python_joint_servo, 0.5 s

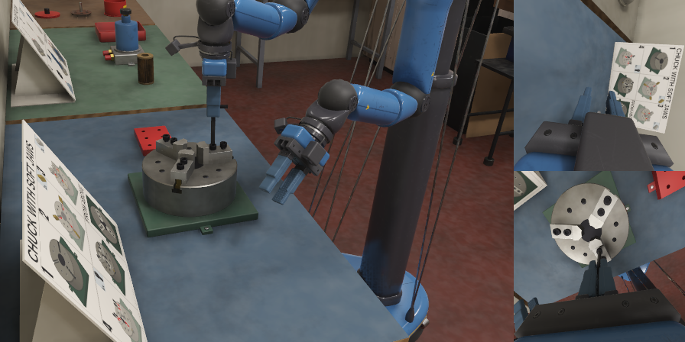R joints -41 48 60 0 -108 -126, 537 184 223, 0 0 -100, -23 -97 0, 7. L joints 30 -9 119 0 -60 69, 480 449 166, 66 39 -64, 70 -1 72, 30. Torso joints 783. Base. Camera 791 1251 685, -28 -83 -49, -96 29 6
right.servo_j([-0.719, 0.840, 1.047, 0.000, -1.891, -2.192])
right.gripper.move(0.007)
left.servo_j([0.529, -0.153, 2.080, 0.001, -1.051, 1.203])
left.gripper.move(0.030)
torso.move(0.783)
base.move(0.000, 0.000, 0.000)

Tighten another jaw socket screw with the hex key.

right.servo_j([-0.718, 0.828, 1.053, 0.003, -1.877, -2.370])
right.gripper.move(0.000)
